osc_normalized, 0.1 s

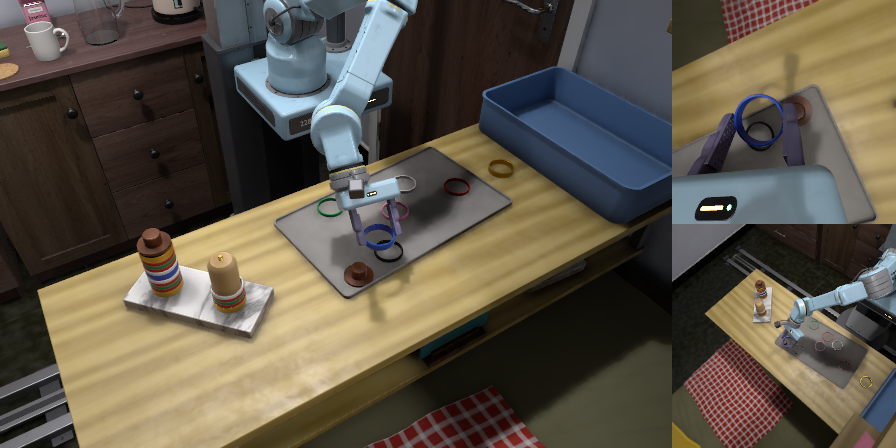R 666 -193 99, 65 -11 -75, -17 -99 0, 55. Base. Camera 1245 -585 775, -64 37 -68, 51 86 -2

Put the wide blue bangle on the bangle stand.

[-0.038, -0.135, 0.036, -0.006, -0.001, -0.046, -0.38, 0.000, 0.000, 0.000]
